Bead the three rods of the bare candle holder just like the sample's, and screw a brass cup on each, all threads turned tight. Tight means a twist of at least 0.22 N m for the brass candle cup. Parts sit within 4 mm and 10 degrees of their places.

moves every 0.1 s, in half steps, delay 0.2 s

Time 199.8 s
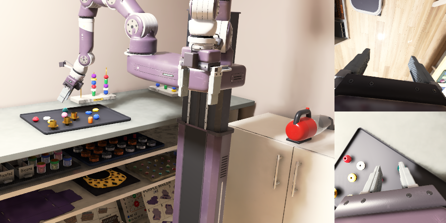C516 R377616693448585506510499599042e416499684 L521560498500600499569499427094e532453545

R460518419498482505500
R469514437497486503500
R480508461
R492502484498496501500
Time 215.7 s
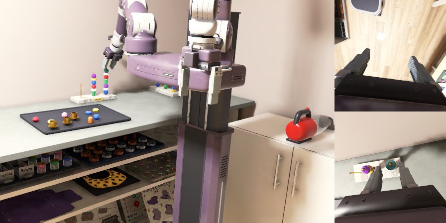C516 R422587785463584541574500568042e457487714 L521559498500600499569499427094e532453545

R489546406497492499500
R486552409497492499500e479504495 Le500502500
R486552409500494500500e476510499
R489550412500494500500e486508497 Le500494494
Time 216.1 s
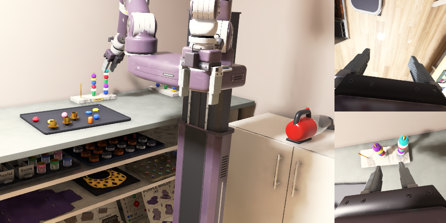C516 R422593766460584538570500572042e454485711 L521560498500600499569499427094e532453545

R487550413499494498500e474524493
R486550411500494500500e468530495
R486550411500494500500e464538497
R486548415500494500500e463540498
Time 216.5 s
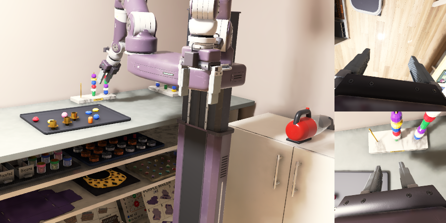C516 R419605747459584536567500575042e448491710 L521560498500600499569499427094e532453545

R486548415498492501500
R487548417498494501500
R490536437500496500500e471540481 Le500498500
R493524455500496500500e494526462 Le500498500
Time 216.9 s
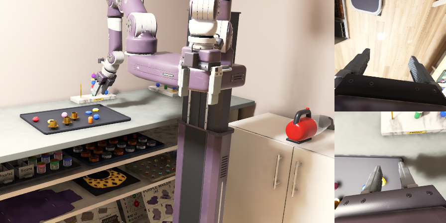C516 R416616728458584534563500578042e439500709 L521559498500600499569499427094e532453545

R497514471e508514460 Le500498500
Re507506480 Le499498498
hold
hold
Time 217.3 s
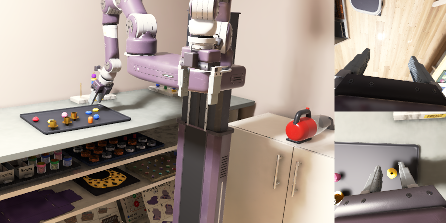C516 R414622719457584534561500579042e438504702 L521560498500600499569499427094e532453545

hold
hold
R501498497
R502498499
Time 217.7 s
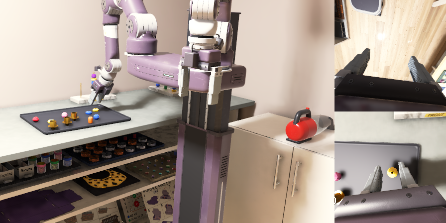C516 R414622719457584533561500579042e438504702 L521560498500600499569499427094e532453545

hold
hold
R502502499
R502518499
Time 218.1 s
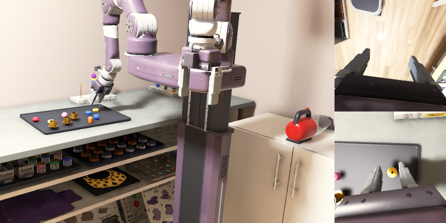C516 R414621719457584533561500579042e438504702 L521560498500600499569500427094e532453545

R502532499
R502536499
R502534499
R500520500
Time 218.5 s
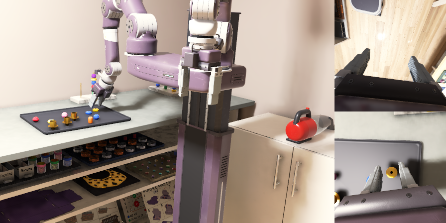C516 R415628719457584533561500579042e438510703 L521560498500600499569500427094e532453545

hold
hold
R501496497501500502480
hold
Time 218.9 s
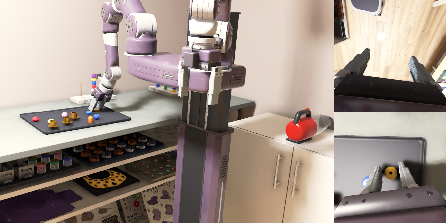C516 R414630720457584533561500579042e438513704 L521560498500600499569500427094e532453545

hold
hold
R502494499
R502472499
R498448505
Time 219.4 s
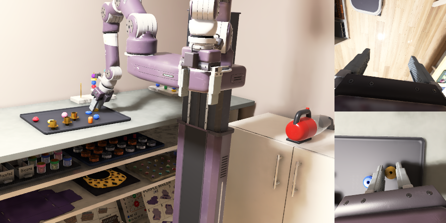C516 R414630719457584533561500579030e438513704 L521560498500600499569500427094e532453545

R485438527499496498500
R470438555
R461446576500496500500
R457458588500496500500
